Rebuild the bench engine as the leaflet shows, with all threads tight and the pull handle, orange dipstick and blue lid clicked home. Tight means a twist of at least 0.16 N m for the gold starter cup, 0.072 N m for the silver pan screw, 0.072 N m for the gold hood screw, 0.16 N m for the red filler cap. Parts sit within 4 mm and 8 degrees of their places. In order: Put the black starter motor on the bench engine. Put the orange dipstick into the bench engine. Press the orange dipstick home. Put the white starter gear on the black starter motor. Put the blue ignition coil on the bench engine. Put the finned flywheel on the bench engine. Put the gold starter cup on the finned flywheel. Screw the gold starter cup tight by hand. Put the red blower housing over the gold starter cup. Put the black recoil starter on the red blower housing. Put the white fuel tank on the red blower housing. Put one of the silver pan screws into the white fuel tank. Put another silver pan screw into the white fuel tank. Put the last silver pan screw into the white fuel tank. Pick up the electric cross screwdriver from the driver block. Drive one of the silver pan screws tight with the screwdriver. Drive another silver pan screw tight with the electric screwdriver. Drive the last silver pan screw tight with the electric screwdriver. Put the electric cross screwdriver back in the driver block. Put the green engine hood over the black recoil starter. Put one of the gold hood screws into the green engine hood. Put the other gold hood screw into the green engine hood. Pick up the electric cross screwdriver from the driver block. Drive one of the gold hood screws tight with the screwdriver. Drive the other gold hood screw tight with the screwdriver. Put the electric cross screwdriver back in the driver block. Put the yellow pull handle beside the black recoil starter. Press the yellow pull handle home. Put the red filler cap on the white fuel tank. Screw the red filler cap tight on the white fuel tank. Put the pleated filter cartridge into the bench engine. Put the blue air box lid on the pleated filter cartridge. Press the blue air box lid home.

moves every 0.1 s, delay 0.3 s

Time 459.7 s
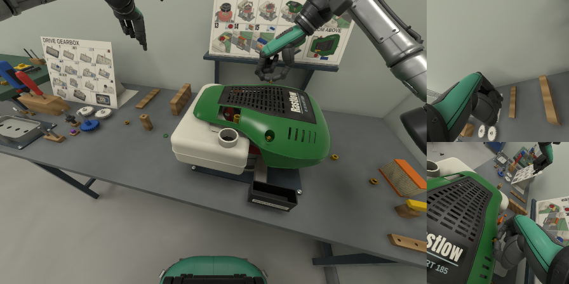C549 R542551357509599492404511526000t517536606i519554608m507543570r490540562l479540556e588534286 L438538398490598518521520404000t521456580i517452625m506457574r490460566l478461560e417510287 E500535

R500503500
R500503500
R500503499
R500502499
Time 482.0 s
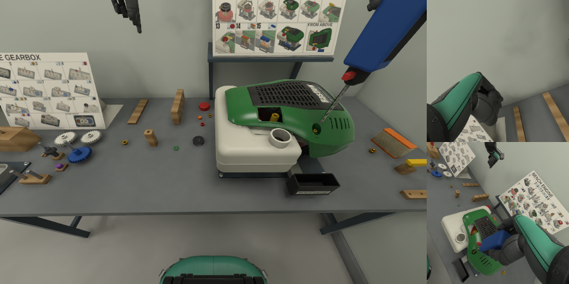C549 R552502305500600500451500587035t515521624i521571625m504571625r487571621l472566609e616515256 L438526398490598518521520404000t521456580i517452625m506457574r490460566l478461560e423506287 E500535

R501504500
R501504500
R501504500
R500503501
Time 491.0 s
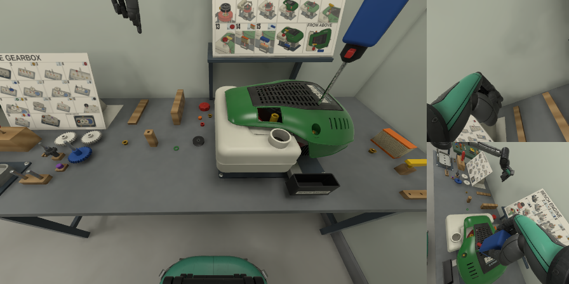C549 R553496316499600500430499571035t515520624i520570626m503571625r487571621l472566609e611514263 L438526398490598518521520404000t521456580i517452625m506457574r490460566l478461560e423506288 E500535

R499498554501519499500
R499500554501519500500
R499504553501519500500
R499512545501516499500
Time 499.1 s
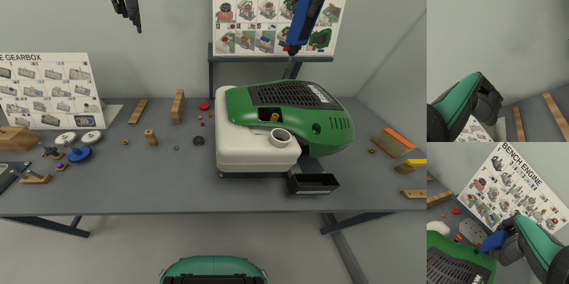C549 R552509363499600501482499598035t513520624i521570625m504571625r487572622l472566609e593511280 L438526398490598518521520404000t521456580i517452625m506457574r490460566l478461560e423506288 E500535

R501499501
Rt517550478i499478492m499483494r501490498
Rt519550477
Rt521551477
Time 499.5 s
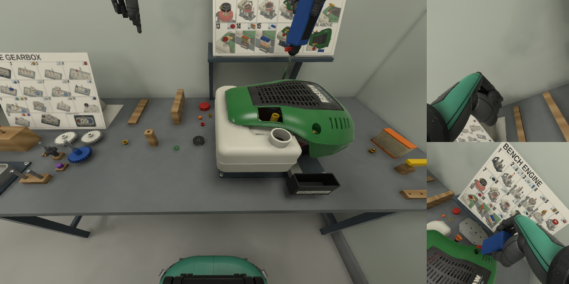C549 R551509362499600501480498598035t506520623i522567625m505572626r487575622l472566609e593511280 L438526398490598518521520404000t521456580i517452625m506457574r490460566l478461560e423506288 E500535

Rt522551477r500490497
R500498500500497500500
R499497498500489500500
R499495498500484500500t513550476i497474490m500484494r500494499
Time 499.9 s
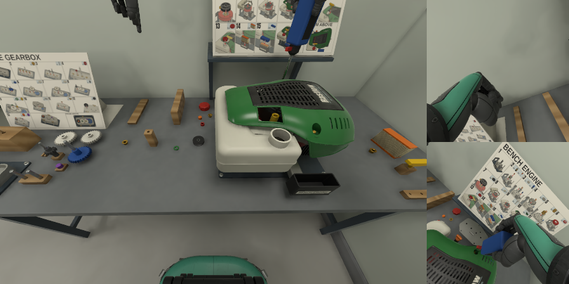C549 R552509363499600501480498598035t507519623i523567625m505572626r488574622l472566609e593511279 L438525398490598518521520404000t521456580i517452625m506457574r490460566l478461560e423506287 E500535

R499494498500483500500
R499492498501483500500t506548477i498471489
R499491497501484500500
R499488496500489500500t500547478i500469489m501486495r501497500
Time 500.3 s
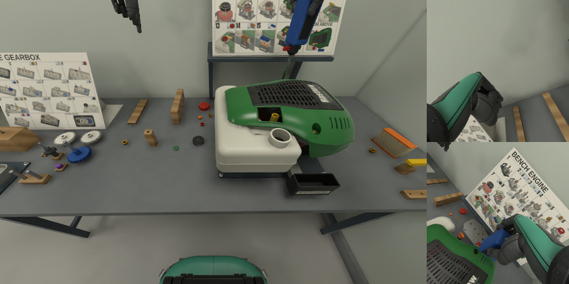C549 R552509362499600500463499593035t521521624i521572625m504570625r487569621l472566609e593511280 L438526398490598518521520404000t521456580i517452625m506457574r490460566l478461560e422506287 E500535

R500489498t498546479m501487495r501496500
R501486500
R500484500t496546479r501495499
R500487499
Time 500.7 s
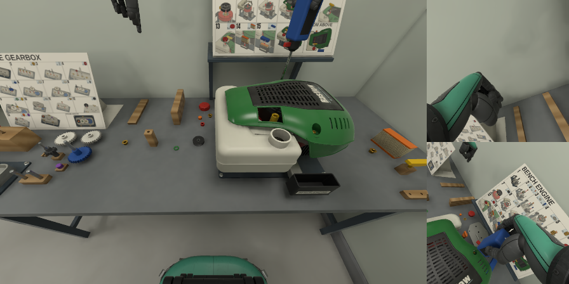C549 R552506362499600501446499584034t525522624i520572625m503569625r487566621l472566609e590511281 L438525398490598518521520404000t521456580i517452625m506457574r490460566l478461560e423506288 E500535

R500493499t495546479
hold
Rt495546478r500494498
hold
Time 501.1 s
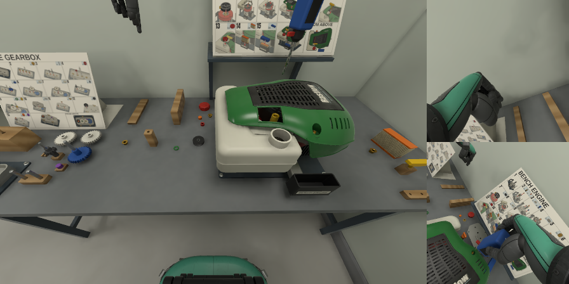C549 R552501362499600500446499584034t524522624i520572625m503569625r488566621l472566609e587507281 L438526398490598518521520404000t521456580i517452625m506457574r490460566l478461560e423506287 E500535

hold
Rt496547478i500470489r501493498 B500501501
B502506505
Rt496547478 B504513511
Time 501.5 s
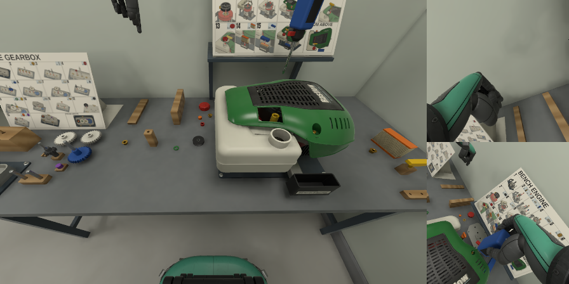C549 R552501362499600500446499584035t521522624i520572625m503570625r487567621l472566609e586506281 L438526398490598518521520404000t521456580i517452625m506457574r490460566l478461560e423506287 E500535

B506522517
B508530523
Rt498547478i499471490m501485494 B510538529
B511544535
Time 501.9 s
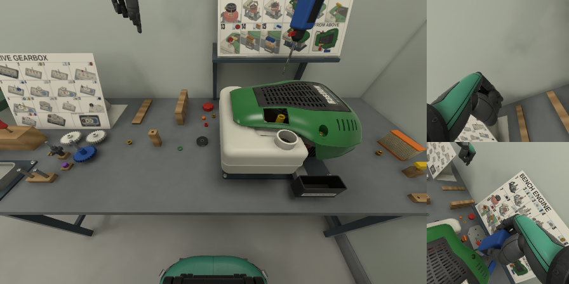C549 R552501362498600501446499584035t518521624i521572625m503570626r487569622l472566609e587507281 L438525398489598518521520404000t521456580i517452625m506457574r490460566l478461560e423506288 E500535

B512550540
B514555544
B515560548
R497498499 B516564551
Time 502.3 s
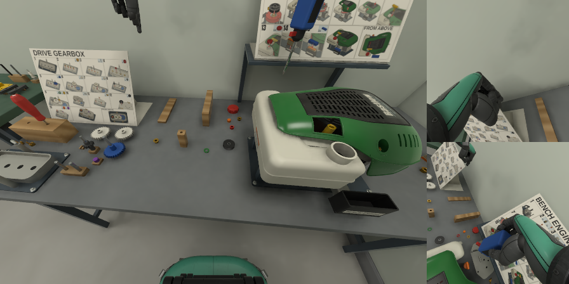C549 R552501362498600500446499584035t515521624i520571625m503571626r487570622l472566609e586506281 L438526398489598518521520404000t521456580i517452625m506457574r490460566l478461560e422506287 E500535

B516568554
B516570555
B516571556
B517570556
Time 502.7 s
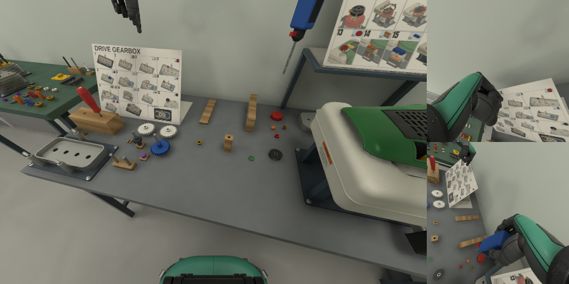C549 R552501362499600500446499584035t515520624i520571625m503571626r487570622l472566609e586506281 L438526398490598518521520404000t521456580i517452625m506457574r490460566l478461560e422506287 E500535

B517569555
Rt501548479i500473491r501490497 B516568554
B515565552
B515561549
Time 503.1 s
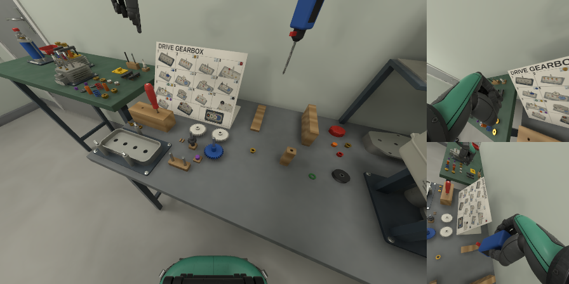C549 R552501362499600500446499584035t515520624i520571625m503571626r487570622l472566609e592506278 L438526398490598518521520404000t521456580i517452625m506457574r490460566l478461560e428506288 E500535

B514556545
B513551540
B511545536
B510538531
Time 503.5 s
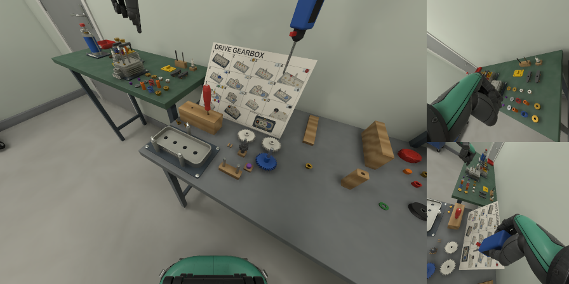C549 R552501362499600500446499584035t514520624i520570625m503570626r487570622l472566609e591506279 L438526398490598518521520404000t521456580i517452625m506457574r490460566l478461560e428506288 E500536

B508531525
B507523518
B504515512
B502507506
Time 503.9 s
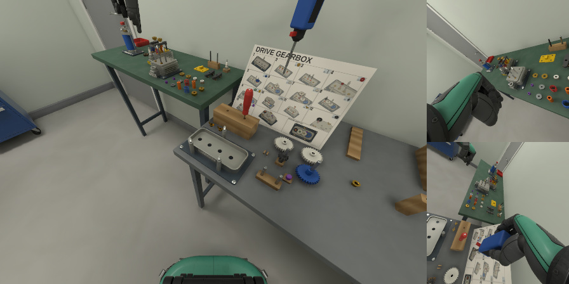C549 R552501362499600500446499584035t514520624i520570625m503570626r487570622l472566609e590506280 L438526398490598518521520404000t521456580i517452625m506457574r490460566l478461560e426506287 E500536

hold
hold
hold
hold
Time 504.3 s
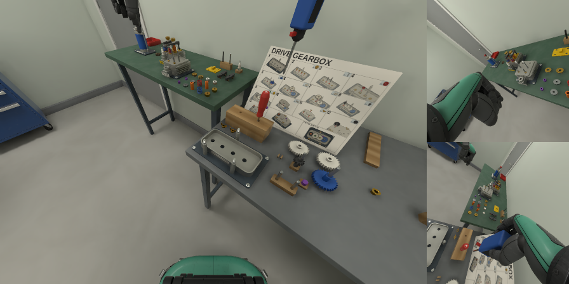C549 R552501362499600500446499584035t514520624i520570625m503570626r487570622l472566609e587506281 L438526398490598518521520404000t521456580i517452625m506457574r490460566l478461560e423506287 E500536

hold
hold
hold
hold
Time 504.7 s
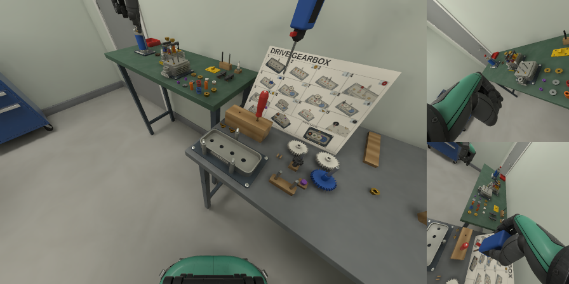C549 R552501362499600500446499584035t514520624i520570625m503570626r487570622l472566609e587506281 L438526398490598518521520404000t521456580i517452625m506457574r490460566l478461560e423506287 E500535

R493505504500497500500
R483513509500493499500
R472523514500488499500
R465529517501485499500
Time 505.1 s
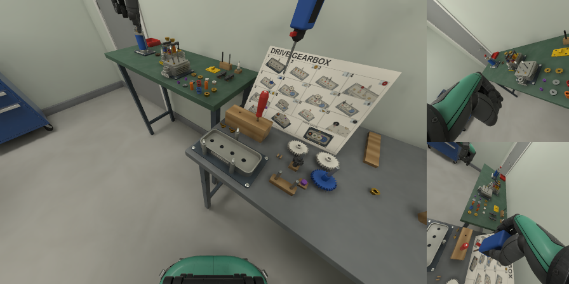C549 R552501362499600500446499584035t514520624i520570625m503570626r487570622l472566609e587506282 L438526398490598518521520404000t521456580i517452625m506457574r490460566l478461560e423506287 E500535

R463535516501484499500
R465537514501484499500i500474491r501489496
R469541510501483499500
R474544508502484500500
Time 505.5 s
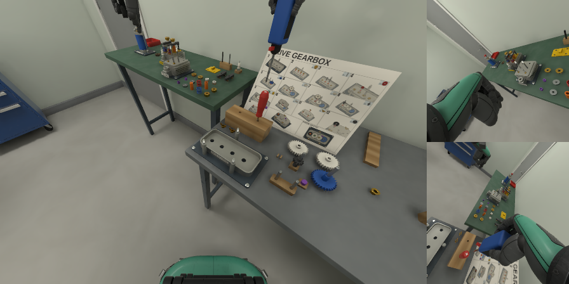C549 R542510367500600500433500575035t514520624i520570625m503570626r487570622l472566609e580510286 L438526398490598518521520404000t521456580i517452625m506457574r490460566l478461560e423506287 E500535

R481546506502486500500t502548479m501486495r501490497
R487543503501488500500e500520504
R492532501500492500500
R498518500
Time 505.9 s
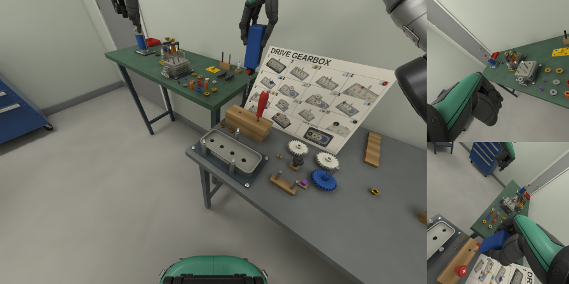C549 R527531373501600502416499554035t514520624i521570625m503570626r487570621l472566609e574518291 L438526398490598518521520404000t521456580i517452625m506457574r490460566l478461560e423506287 E500535

R500506499
hold
R500498499
hold
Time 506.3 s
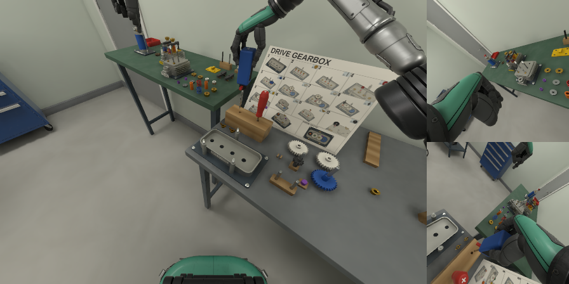C549 R525543374501600502411500546035t514520624i521570625m503570626r487570621l472566609e574525292 L438526398490598518521520404000t521456580i517452625m506457574r490460566l478461560e423506287 E500535

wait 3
R500498499500501500500t503548479
R500499499500503500500
R500500499500505500500
R501500498501505500500
R501500498501505500500
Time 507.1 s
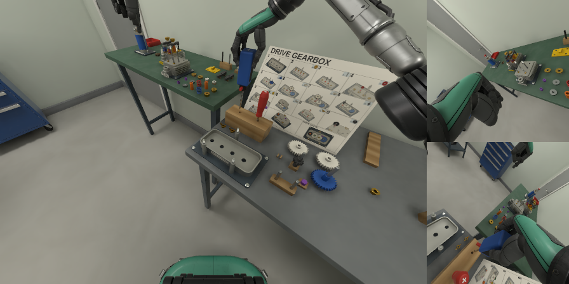C549 R525543374501600502412499547035t514520624i521570625m503570626r487570621l472566609e574526292 L438526398490598518521520404000t521456580i517452625m506457574r490460566l478461560e423506287 E500535

R501500499500505500500
R500500499499505500500
R501500499500505500500
R501500499500505500500
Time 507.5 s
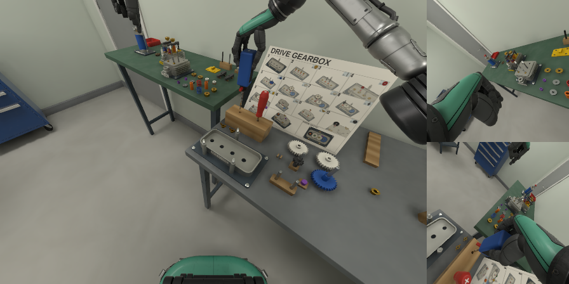C549 R525544374501600503415499553035t514520624i521570625m503570626r487570621l472566609e577527291 L438526398490598518521520404000t521456580i517452625m506457574r490460566l478461560e423506287 E500535

R501500499500505500500
R500500499500504500500
R500500499500503500500
R500501500500503500500
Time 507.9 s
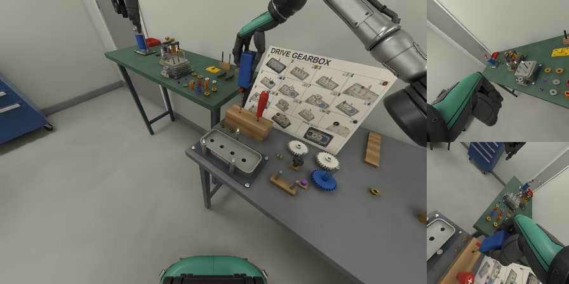C549 R525545374501600502419499558035t514520624i521570625m503570626r487570621l472566609e579528290 L438526398490598518521520404000t521456580i517452625m506457574r490460566l478461560e423506287 E500535

R500503500
R500503501
R500503501
R500503501
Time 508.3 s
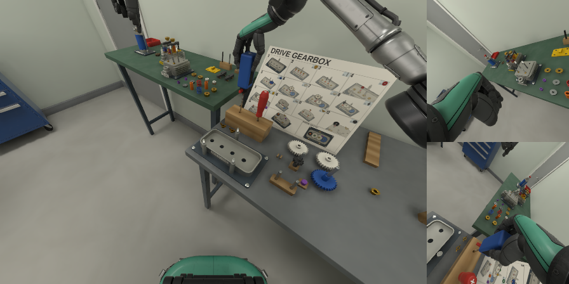C549 R525545374501600502422499563035t514520624i521570625m503570626r487570621l472566609e580529290 L438526398490598518521520404000t521456580i517452625m506457574r490460566l478461560e423506287 E500535

R499504500
R500504499t504548479i500475492r501490496
R500503499
R500502499
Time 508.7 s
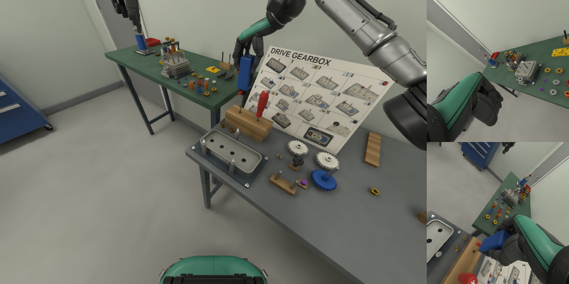C549 R525548374501600502423499564035t514520624i521570625m503570626r487570621l472566609e580530290 L438526398490598518521520404000t521456580i517452625m506457574r490460566l478461560e423506287 E500535

hold
hold
hold
R500506499
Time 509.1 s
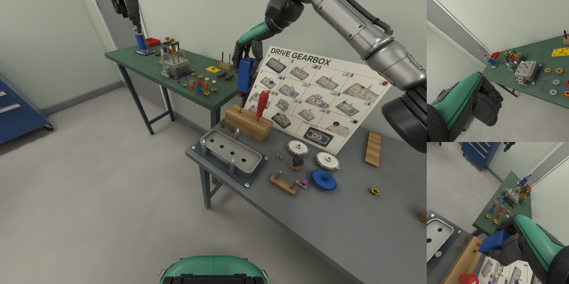C549 R525550374501600502423499564036t515520624i523570625m504570626r487570621l472566609e580531290 L438526398490598518521520404000t521456580i517452625m506457574r490460566l478461560e423506287 E500535

R500515499
R500522499
R500523499
R500520499
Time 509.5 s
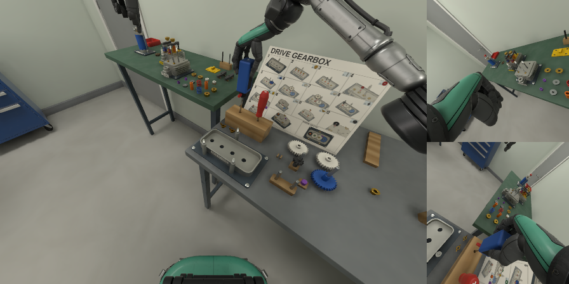C549 R525551374501600502423499564035t515520624i523570625m504570626r487570620l472566609e581532290 L438526398490598518521520404000t521456580i517452625m506457574r490460566l478461560e423506287 E500535

R500514499t502538487i498481494m501489496r500493498
R500506499t500514498i499493499m500496499r500498499e503500499
R500501499t500499500i500501500m500501500r500501500l500501500
Rt500499500l500502500
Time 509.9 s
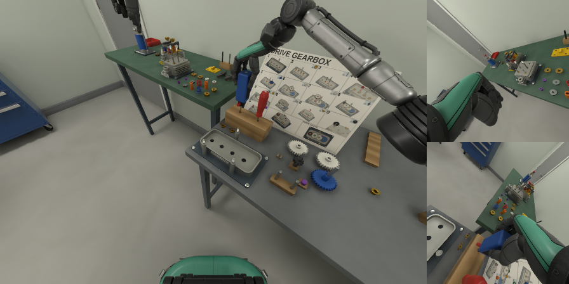C549 R525561374501600502423499564036t515520624i523570625m504570626r487570620l472566609e582537289 L438526398490598518521520404000t521456580i517452625m506457574r490460566l478461560e423506287 E500535

Rt500499499i501502500m500502500r500502500l500503500
Rt500499499i501502500m500502500r500503500l500503500
Rt500496499i500506500m500505500r500506500l500507500
Rt500492500i499510500m500510500r500511501l501512500
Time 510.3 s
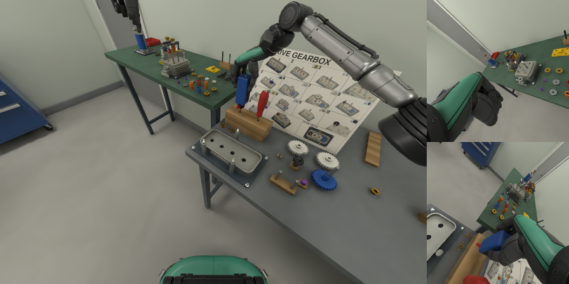C549 R525563374501600502423499564039t515517625i522571626m504571626r487571620l472567609e583537288 L438525398490598518521520404000t521456580i517452625m506457574r490460566l478461560e423506287 E500535

R500499500t500490500i498514499m500514499r500516501l500517500
R500491500t500492500i499512499m500512499r500514501l500516499
R500480500i499506500m500506500r500507500
R500470500t500499500r500501500
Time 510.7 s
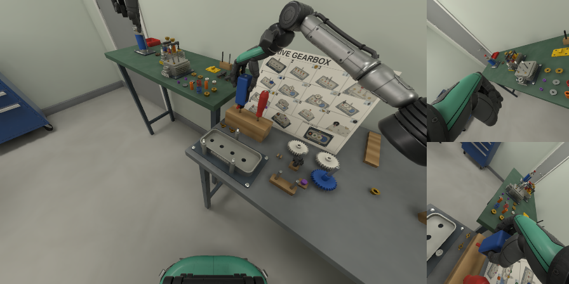C549 R525562374501600502423499564049t515513624i523577626m504577626r487578621l472575609e583537288 L438525398490598518521520404000t521456580i517452625m506457574r490460566l478461560e423506287 E500535

R500467499r500498500l501500500
R500472499
R500482500
R500492500
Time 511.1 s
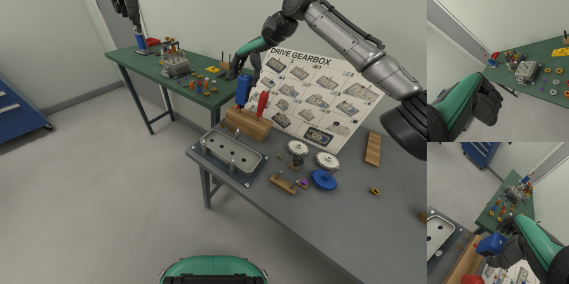C549 R525557374501600502423499564068t515505624i521588625m504588625r487591622l472590609e582533289 L438526398490598518521520404000t521456580i517452625m506457574r490460566l478461560e423506287 E500535

hold
hold
hold
hold
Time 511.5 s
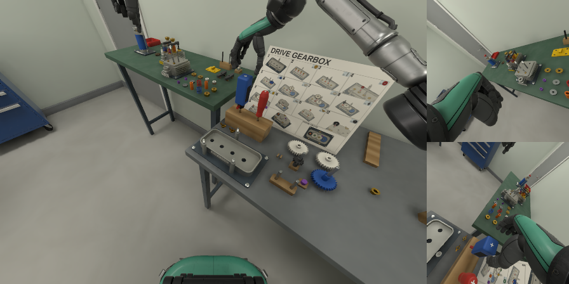C549 R525547374501600502423499564067t515506624i521588626m504588626r487589622l473590609e580529290 L438525398490598518521520404000t521456580i517452625m506457574r490460566l478461560e423506287 E500535

hold
hold
R500500500
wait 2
R500499500
hold
Rt500498501i500502501m500501500r500498500
Rt500493501i501508501m501505500r500484496l500493502
Rt500487500i502514499m502512500r501463481l503472499
Rt500485499i502512499m502516500r502456458l507450478
Rt500489498i502510498m502513499r503470453l506457454
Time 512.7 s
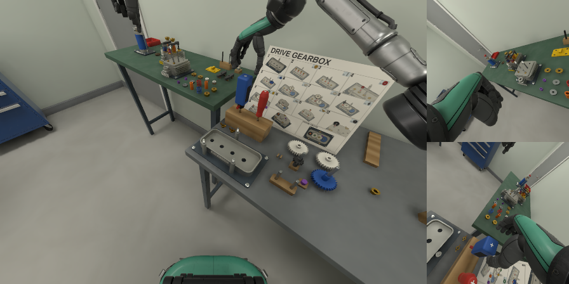C549 R525547374501600502423499564068t515505624i521589626m504588626r487588622l473590609e580529290 L438525398490598518521520404000t521456580i517452625m506457574r490460566l478461560e423506287 E500535

Ri501505499r501488468l502480455
Rr501498487l500499473
Rm500501500l500501493
R501499500t500507501i500497501m500496500r500500495l501501496
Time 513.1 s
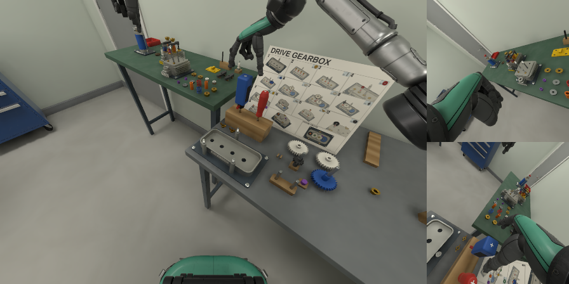C549 R525547374501600502423499564096t515489624i523604625m506604626r489542583l479540588e580529290 L438525398490598518521520404000t521456580i517452625m506457574r490460566l478461560e423506287 E500535

R508494500t500513501i500492501m500491500r500500496
R517488500t500516501i500489501m500487500l500501498
R529480499t500513500i500488500m500487500
R538474499t500513500i500489500m500487500
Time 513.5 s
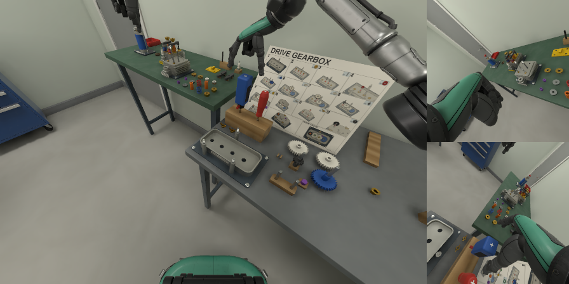C549 R525547374501600502423499564096t515489623i524605624m506606625r490540569l479538562e580529290 L438525398490598518521520404000t521456580i517452625m506457574r490460566l478461560e423506287 E500535

R539473499t500514500i500489500m500488500
R534477500t500508500i500488500m500488500
R523484500t500505500i500489500m500488500e503487496
R514490500t500503500i500490500m500495500
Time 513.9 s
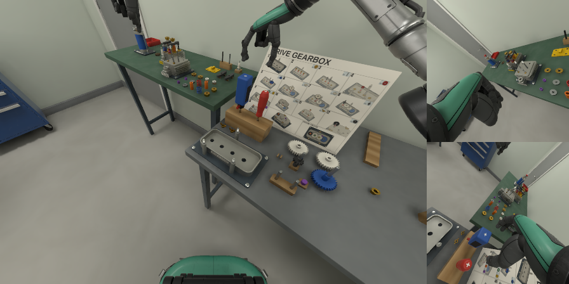C549 R536540374501600502423499564068t515507624i524591625m506590625r490540566l479539559e583526289 L438525398490598518521520404000t521456580i517452625m506457574r490460566l478461560e423506287 E500535

R507495500i500495500m500495500
Rt500503500i500497500
Rt500499500m500499500
Rt501510499i499493499m500495499r500500498l500500499
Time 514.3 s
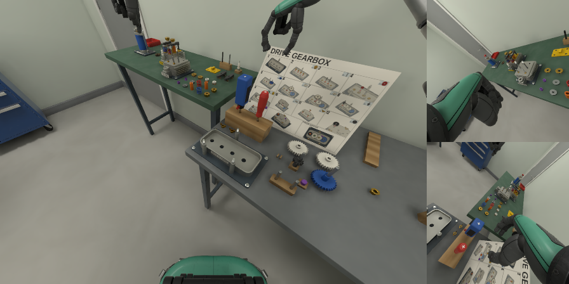C549 R547533374501600502423499564045t515516624i524577626m506576625r490540566l479539559e584521287 L438526398490598518521520404000t521456580i517452625m506457574r490460566l478461560e423506287 E500535

Rt500502500i500499500m500499500r500501500l501500500
Rt501509499i500496499m500496499r500500499l500500499 B499498498
Rt500497500i501503500m500502500r500500501l500500501 B497493494
B495488488
